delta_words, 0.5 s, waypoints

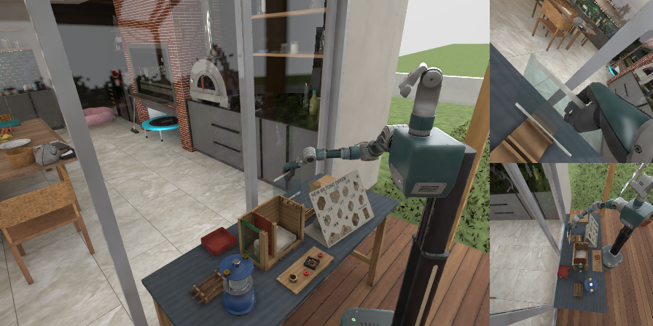R 222 838 1515, -10 99 7, -84 -12 53, 0, tips 16 40 124, 21 54 126, 4 51 124, -13 47 122, -28 50 109. Base. Camera 1803, -2 43 90, 100 5 0

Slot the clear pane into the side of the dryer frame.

R left 8 up 162 near 69 tipaway 0t503535481i498474487m501492495r501496498l500500500 B500500500
